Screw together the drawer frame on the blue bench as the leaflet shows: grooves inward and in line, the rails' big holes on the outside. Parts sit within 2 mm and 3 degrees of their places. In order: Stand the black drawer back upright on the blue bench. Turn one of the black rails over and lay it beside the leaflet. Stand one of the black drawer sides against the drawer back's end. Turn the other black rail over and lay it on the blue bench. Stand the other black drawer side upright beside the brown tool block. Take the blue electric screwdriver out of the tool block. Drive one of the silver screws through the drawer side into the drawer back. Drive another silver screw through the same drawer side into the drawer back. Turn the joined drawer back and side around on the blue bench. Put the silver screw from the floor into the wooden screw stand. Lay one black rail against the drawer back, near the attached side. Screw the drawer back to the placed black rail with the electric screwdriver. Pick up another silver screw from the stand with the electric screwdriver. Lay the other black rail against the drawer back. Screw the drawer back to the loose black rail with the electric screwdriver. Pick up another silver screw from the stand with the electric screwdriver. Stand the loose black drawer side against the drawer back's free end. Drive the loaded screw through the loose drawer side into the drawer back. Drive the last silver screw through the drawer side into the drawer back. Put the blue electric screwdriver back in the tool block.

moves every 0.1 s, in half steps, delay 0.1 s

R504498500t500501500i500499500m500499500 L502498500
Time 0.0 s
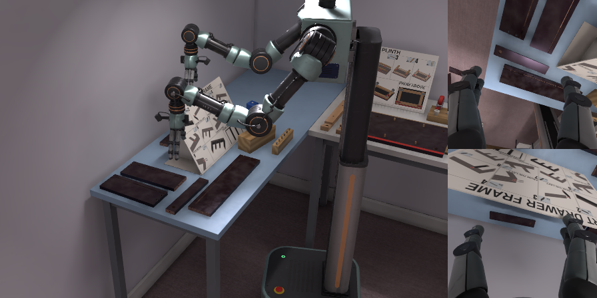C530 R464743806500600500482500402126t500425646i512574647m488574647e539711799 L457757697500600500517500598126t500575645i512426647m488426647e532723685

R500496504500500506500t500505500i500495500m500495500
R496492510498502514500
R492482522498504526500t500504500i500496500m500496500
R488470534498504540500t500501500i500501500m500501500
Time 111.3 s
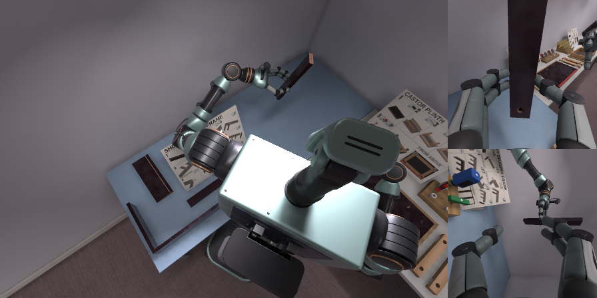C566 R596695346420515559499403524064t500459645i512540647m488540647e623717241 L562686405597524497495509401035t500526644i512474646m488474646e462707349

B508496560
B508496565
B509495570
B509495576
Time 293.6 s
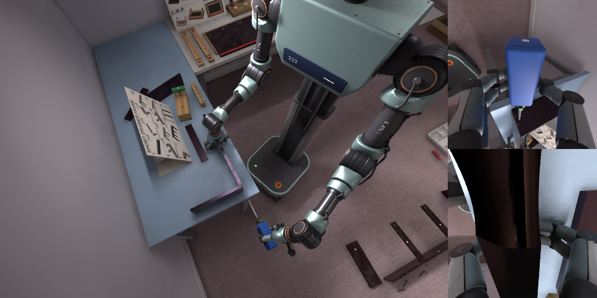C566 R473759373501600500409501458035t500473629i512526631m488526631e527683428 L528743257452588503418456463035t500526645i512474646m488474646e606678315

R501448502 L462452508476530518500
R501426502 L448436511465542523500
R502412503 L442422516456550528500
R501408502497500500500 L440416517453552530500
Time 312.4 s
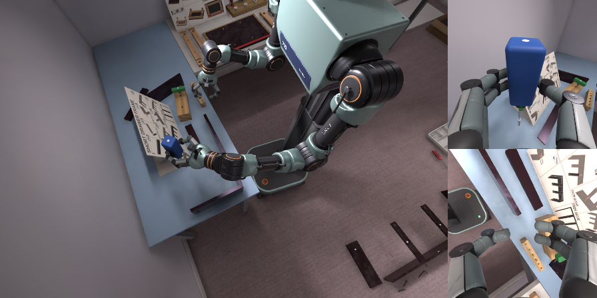C566 R461707411476593474403475500035t500473629i512526631m488526631e546683451 L445665322410522537538500593035t500527645i512474646m488474646e567681322

B501501573
B501501569
B500501563
B500501557
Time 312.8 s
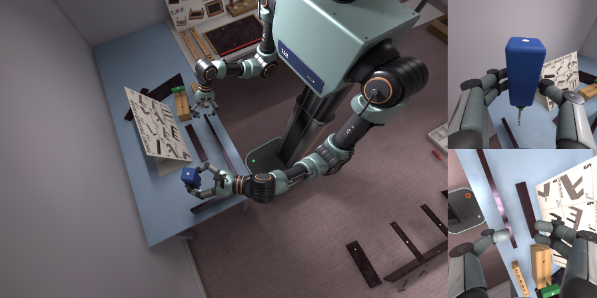C566 R461707384482593469405475480035t500473629i512526631m488526631e536683441 L464665294404522517517500598035t500527645i512474646m488474646e584681320

B500501551
B501501545
B501501538
B501500530
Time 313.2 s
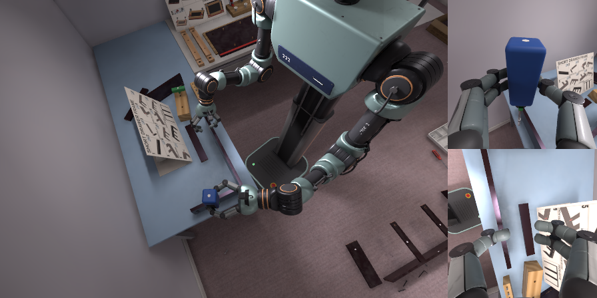C566 R464707367486593467409475467035t500473629i512526631m488526631e529683433 L480665279403522503503500600035t500527645i512474646m488474646e596681321

B500500522
B500500514
B500500506
hold
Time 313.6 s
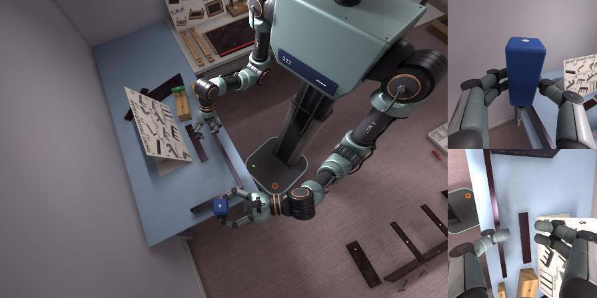C566 R466707360488593466411475462035t500473629i512526631m488526631e527683430 L487665273403522497497500600035t500527645i512474646m488474646e601681323

hold
hold
hold
hold
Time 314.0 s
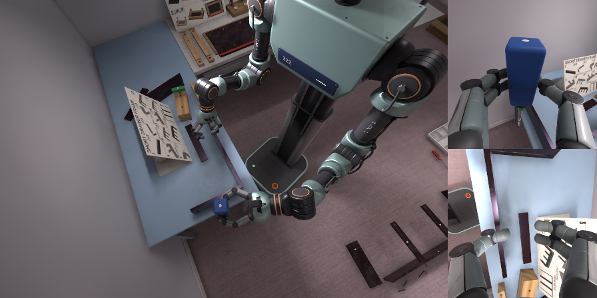C566 R466707360488593466411475462035t500473629i512526631m488526631e527683430 L487665273403522497497500600035t500527645i512475646m488474646e601681323

hold
R506510508506500498500t500496500i500504500m500504500 L506502501504498499500
R510524517512500496500 L506512498511498494500
R515544531521500492500 L509524496518496491500
R521562542530500490500 L513532491526492488500
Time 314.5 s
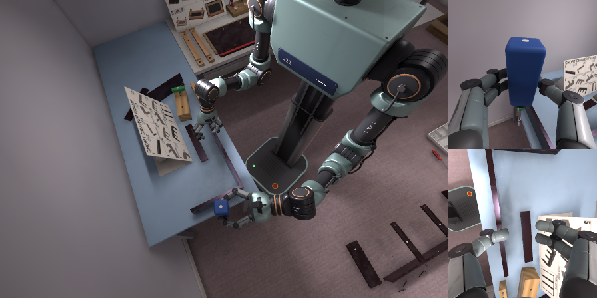C566 R467709362490595470411478461040t500471629i512528631m488528631e528683429 L487667273403524497496497600035t500527645i512475646m488474646e601681322

R523570545534500489500 L518546487535488484500
R524568542532500489500 L523554483543486481500
R519552536526500491500 L527560483547484480500
R513536525518500494500 L530562480549482479500
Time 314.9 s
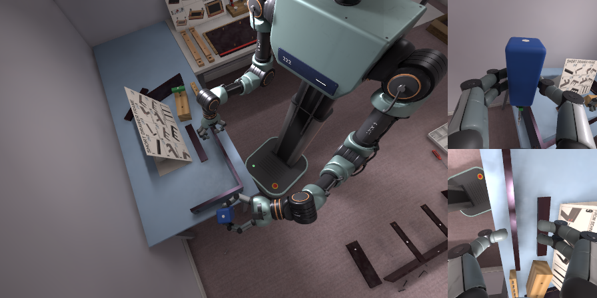C566 R471723371497600491410494457043t500469629i512530631m488530631e531683427 L490676270406535497487474596035t500526645i512474646m488474646e603681320

R508516514510500497500 L533562481548478477500
L536558481547476476500
L537558480547474476500
L539554479545472477500
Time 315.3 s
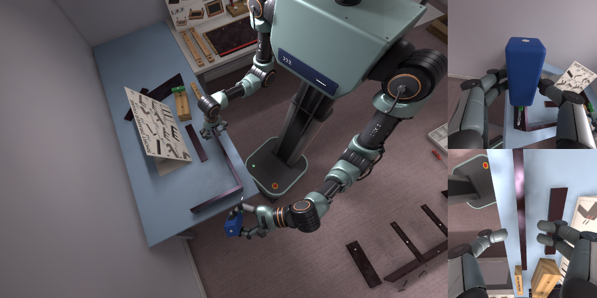C566 R473728374500600500410500457043t500469629i512530631m488530631e532683425 L497690265413550498468447578035t500526645i512474646m488474646e607680317

L542556479545470477500
L545552480543468478500
L547550480541466478500
L549548479538464477500
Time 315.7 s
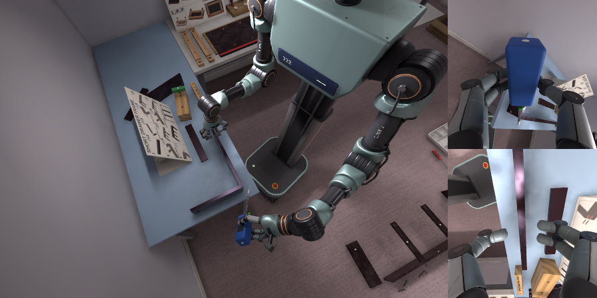C566 R473728374500600500410500457043t500469629i512530631m488530631e532683425 L505703260423564500444433549035t500526645i512474646m488474646e610678313

L550546480538462477500
L552544479538462477500
L555542480536460478500
L556542478535458477500
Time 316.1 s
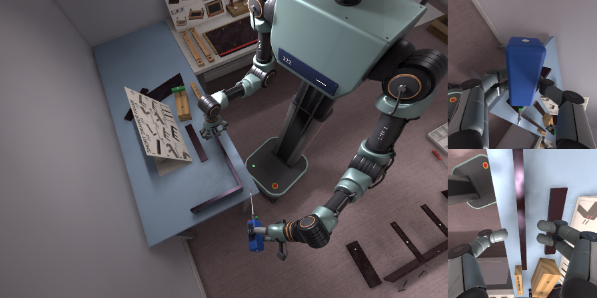C566 R473728374500600500410500457043t500469629i512530631m488530631e532683425 L516713256434575500425435513035t500526645i512474646m488474646e613677310

L553542481531460477500
L550542483526464481500
L541550488521470485500
L534560492518476487500
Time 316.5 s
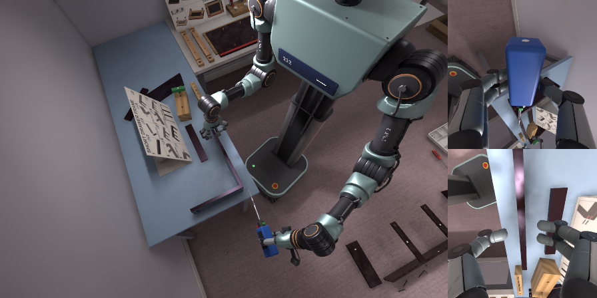C566 R473728374500600500410500457043t500469629i512530631m488530631e532683425 L527723251446584501418448477035t500526645i512474646m488474646e615675307

L518560501511484492500
L509558508504490495500
L497548520500496497500
L492538526
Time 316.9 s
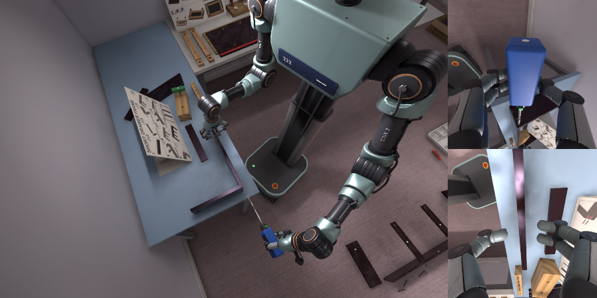C566 R473728374500600500410500457043t500469629i512530631m488530631e532683425 L532737250452588502419456462035t500526645i512474646m488474646e613676308

L489522528
L490510527
L492500523
L495496516
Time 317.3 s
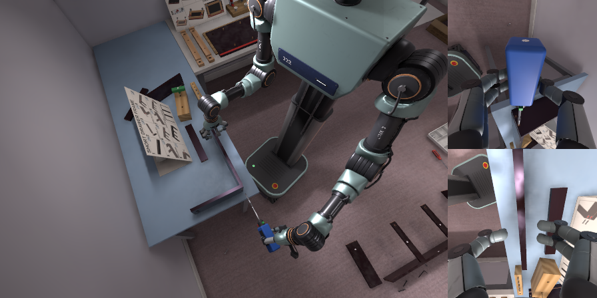C566 R473728374500600500410500457043t500469629i512530631m488530631e532683425 L529743255452588502418457462035t500526645i512474646m488474646e611678312

L497494510
hold
hold
hold
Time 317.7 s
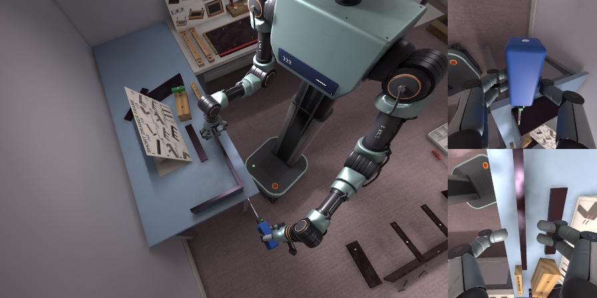C566 R473728374500600500410500457043t500469629i512530631m488530631e532683425 L529743257452588502418457462035t500526645i512474646m488474646e611679313

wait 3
R500512503t500504499i500498499m500498499
R500530503t500508498i500495498m500495498
R502552503t500504499i500498499m500498499
R504570505t500507498i500495498m500495498
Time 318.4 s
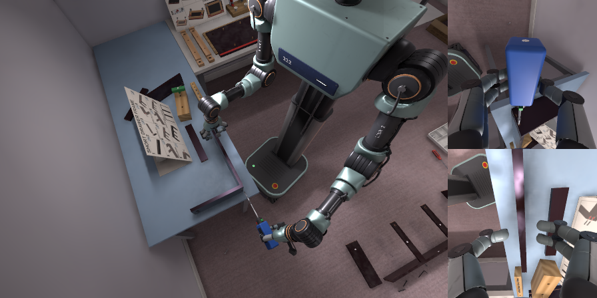C566 R472731374500600500410500457038t500473629i512528630m488528630e532683426 L529743257452588502418457462035t500526645i512474646m488474646e611679313

R504578505t500510496i500492497m500492497
R502578503t500511496i500491497m500491497
R501570502t500494503i500502502m500502502
R501562502
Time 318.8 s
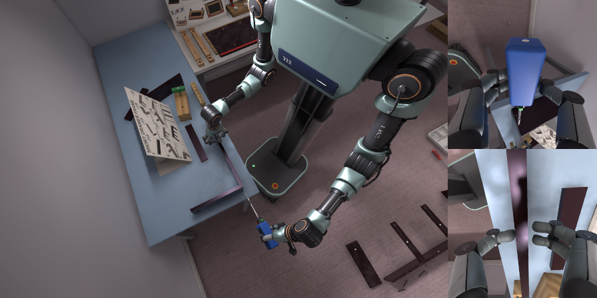C566 R473746374500600500410500457020t500483625i512520627m488521627e532683427 L529743257452588502418457462035t500526645i512474646m488474646e611679313

R501550502
R501538502
R500522503
R500510503
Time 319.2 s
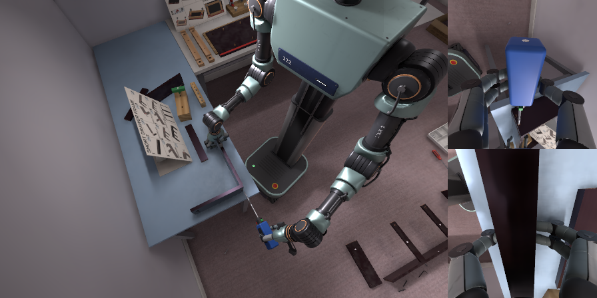C566 R473758374500600500410500457035t500473630i512525630m488525630e531683427 L529743257452588502418457462035t500526645i512474646m488474646e611679313

R500504503
hold
hold
Rt500506500i500496500m500496500
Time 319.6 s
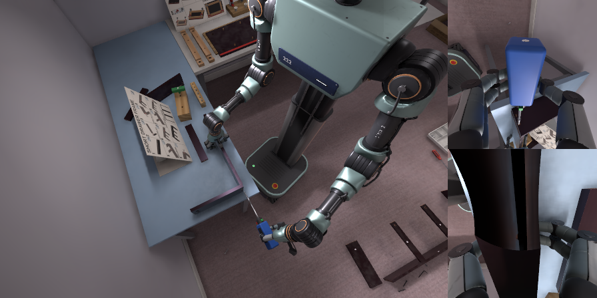C566 R473759374500600500410500457035t500473630i512525630m488525630e530683427 L529743257452588502418457462035t500526645i512474646m488474646e611679313

Rt500507500i500495500m500495500
hold
Ri500495500m500495500
Ri500495500m500495500
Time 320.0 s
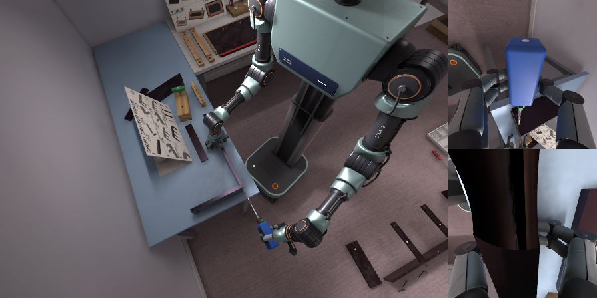C566 R473759374500600500410500457024t500479630i512521630m488521630e530683427 L529743257452588502418457462035t500526645i512474646m488474646e610679313

Rt500501500i500495500m500495500
Rt500502500i500495500m500495500
Rt500503500i500495500m500495500
Rt500504500i500495500m500495500
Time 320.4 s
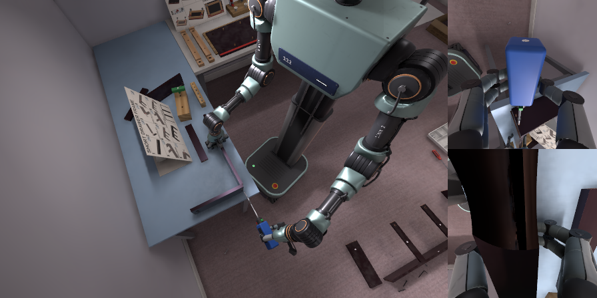C566 R473759374500600500410500457017t500481630i512515630m488515630e530683427 L529743257452588502419457462035t500526645i512474646m488474646e610679313

Rt500504500i500495500m500495500
Rt500499499i500495500m500495500
Rt500504497i500497498m500497498
Rt500513491i500491494m500490494
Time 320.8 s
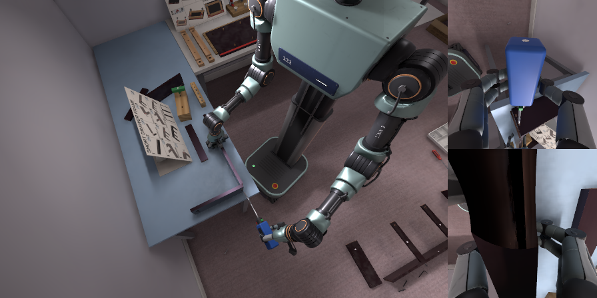C566 R473759374500600500410500457012t500482630i512511631m488511631e530683427 L529743257452588502418457462035t500526645i512474646m488474646e610679313

Rt500522485i500485489m500485489
Rt500523483i500483488m500483488
Rt500523483i500481488m500481488
hold
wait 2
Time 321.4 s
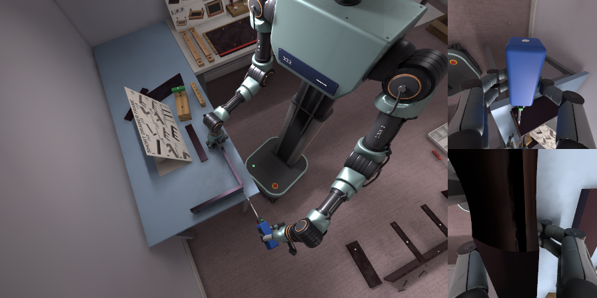C566 R473759374500600500410500457009t500485629i512511630m488511630e530683427 L529743257452588502418457462035t500526645i512474646m488474646e610679313

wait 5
R497500500
R492500499
hold
R496502501
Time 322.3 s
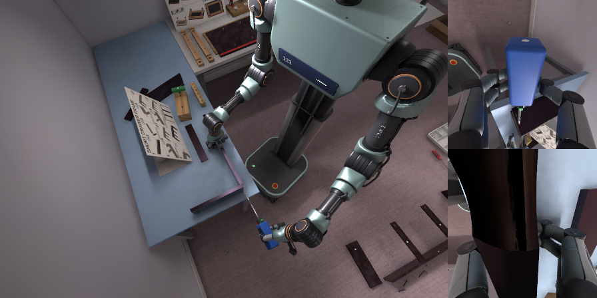C566 R472759374500600500410500457009t500485629i512511630m488511630e530683426 L529743257452588502419457462035t500526645i512474646m488474646e610679313

R501506502500500497500
R504512505
R508520507502500496500
R510528510
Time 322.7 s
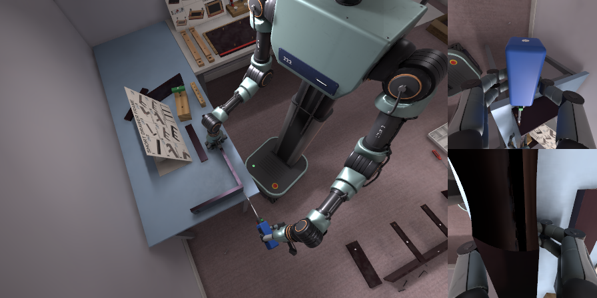C566 R471759374500600500410500457009t500485629i512511630m488511630e528683426 L529743257452588502419457462035t500526645i512474646m488474646e610679313

R511534512
R512538513504500495500
hold
R512538513
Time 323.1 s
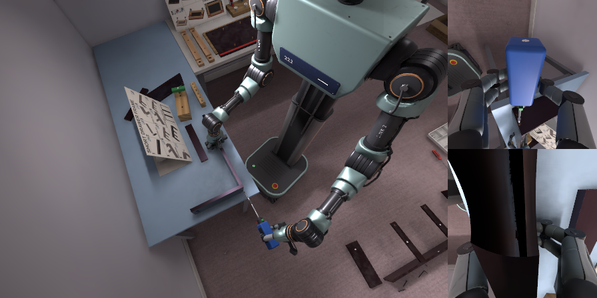C566 R472759374500600500410500457009t500485629i512511630m488511630e528683426 L529743257452588502419456462035t500526645i512474646m488474646e610678313

hold
hold
R510526510
R506516508502502496500
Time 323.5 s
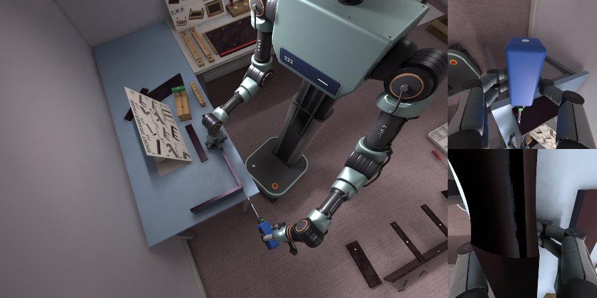C566 R472759374500600500410500457009t500485629i512511630m488511630e528683426 L529743257452588502419456462035t500526645i512474646m488474646e610679313

R504508505
R502500503500500497500
R504500505499502498500
R506500505
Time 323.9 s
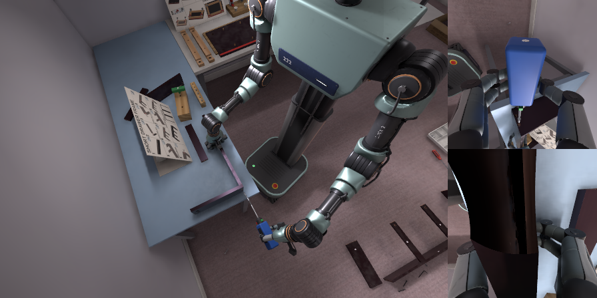C566 R472759374501600501410501457009t500485629i512511630m488511630e528684426 L528743257452588502418457462035t500526645i512474646m488474646e610679313

R509500506
R509500506500502500500
hold
hold
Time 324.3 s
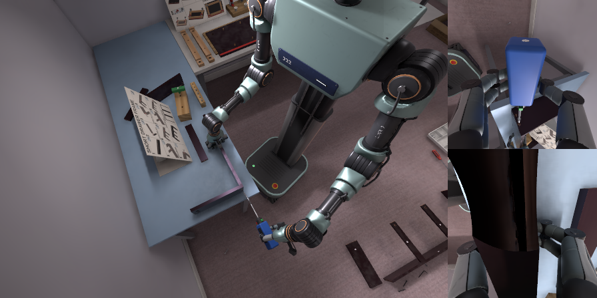C566 R472759374501600500409501458009t500485629i512511630m488511630e530683426 L529743257452588502418457462035t500526645i512474646m488474646e611679313

R502506503
R504512505500502497500
R506520508
R507528510502500496500
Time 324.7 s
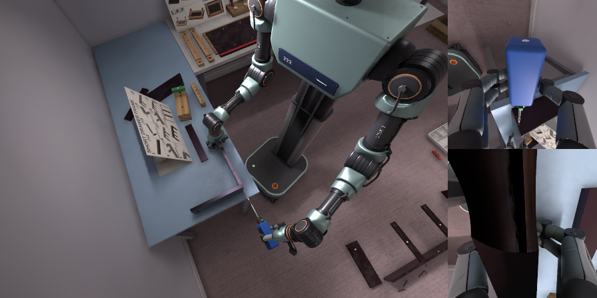C566 R473759374501600500409501459009t500485629i512511630m488511630e530683426 L529743257452588502419457462035t500526645i512474646m488474646e611679313

R511534512
R511538512
R512538513
hold
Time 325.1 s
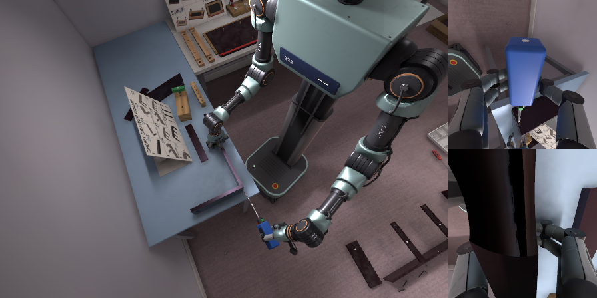C566 R473759374500600500409500459009t500485629i512511630m488511630e529683426 L529743257452588502419456462035t500526645i512474646m488474646e610678313

hold
L495496504
L492496506503500500500
L488496507
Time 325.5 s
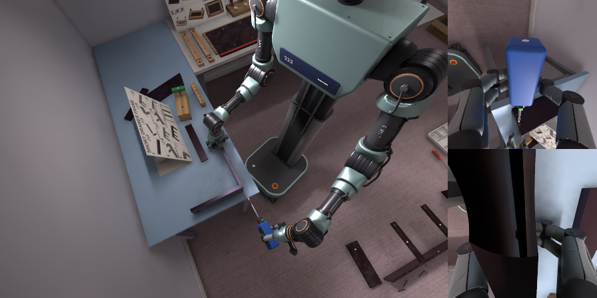C566 R473759374500600500409500459009t500485629i512511630m488511630e529683426 L529743257452588502419456462035t500526645i512474646m488474646e610679313

L488496507
L489496508500502500500
L492496509
L493496508
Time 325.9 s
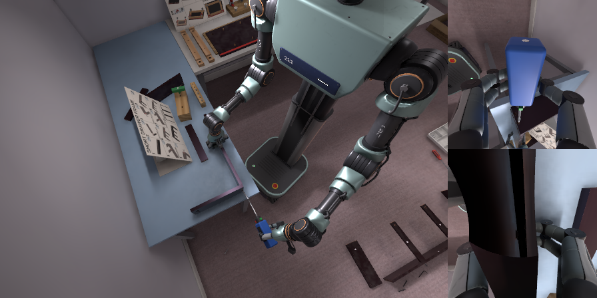C566 R473759374500600500409500459009t500485629i512511630m488511630e529683426 L527743259452587503419457461035t500526645i512474646m488474646e609679314

L493496508
L493496508
L493496508
L493498508
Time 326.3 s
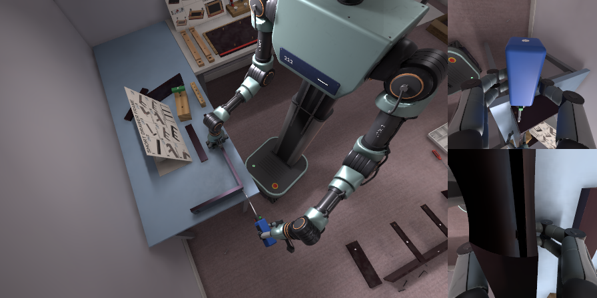C566 R473759374500600500409500459009t500485629i512511630m488511630e529683426 L527742260452587503418456462035t500526645i512474646m488474646e609679315

L492500506
L494504505
L494504502
L492504503
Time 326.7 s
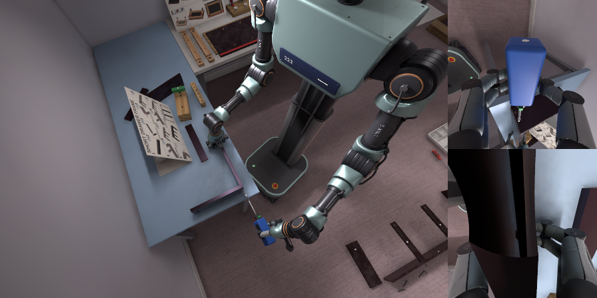C566 R473759374500600500409500459009t500485629i512511630m488511630e530683426 L526743261452587503419456462035t500526645i512474646m488474646e608679315

L492504503
L494504505
L494502505
L495498506
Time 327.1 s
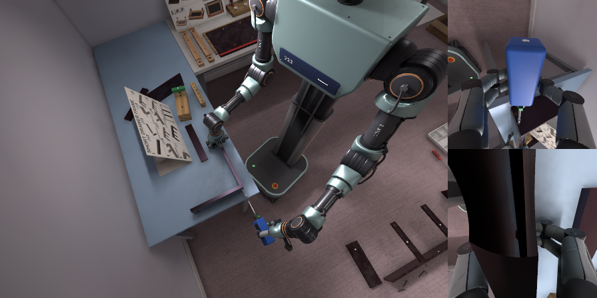C566 R473759374500600500409500459009t500485629i512511630m488511630e530683426 L525744261452587504419456462035t500526645i512474646m488474646e607679316

L493498508
L493498508
L493498508
hold
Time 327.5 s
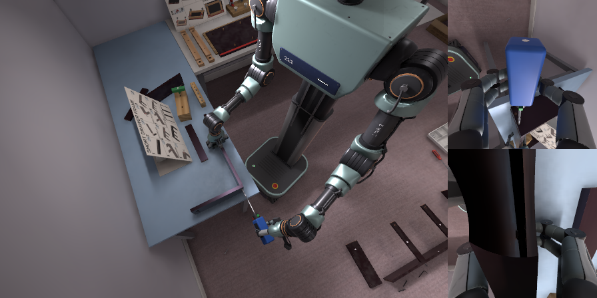C566 R473759374500600500409500459009t500485629i512511630m488511630e530683426 L525745262452587503419456462035t500526645i512474646m488474646e607680317

hold
hold
hold
hold
L494500502
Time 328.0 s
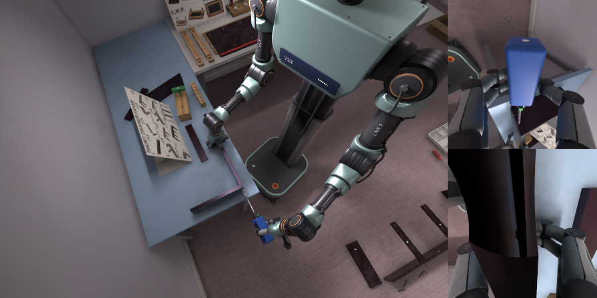C566 R473759374500600500409500459009t500485629i512511630m488511630e530683426 L525745263452587503419456462035t500526645i512474646m488474646e607680317

L491500502
hold
hold
hold
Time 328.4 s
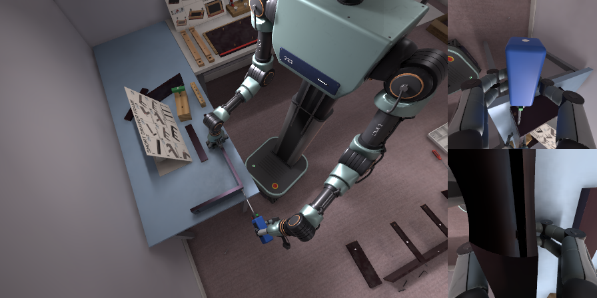C566 R473759374500600500409500459009t500485629i512511630m488511630e530683426 L524745263452587504419456462035t500526645i512474646m488474646e606680317

R507526510
R505516506502500496500
R501508504
R500500503
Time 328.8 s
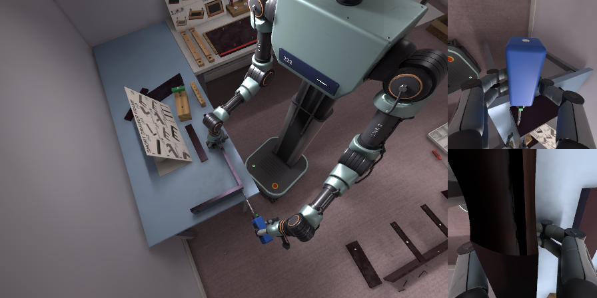C566 R473759374500600500409500458009t500485629i512511630m488511630e530683426 L523745263452588504418457462035t500526645i512474646m488474646e606680317

hold
R498500501500502500500
hold
R498500501
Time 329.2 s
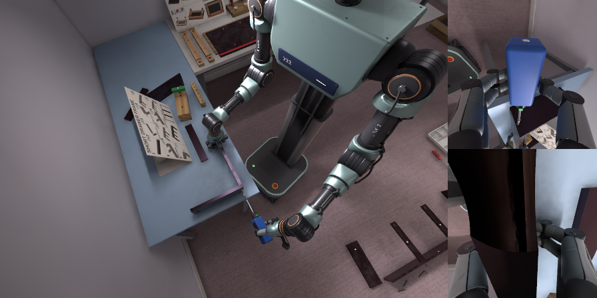C566 R473759374501600501409501459009t500485629i512511630m488511630e529684426 L523745263452588504418457462035t500526645i512474646m488474646e606680317

hold
R500502503
R501506504
R504512505
R506520508500500497500
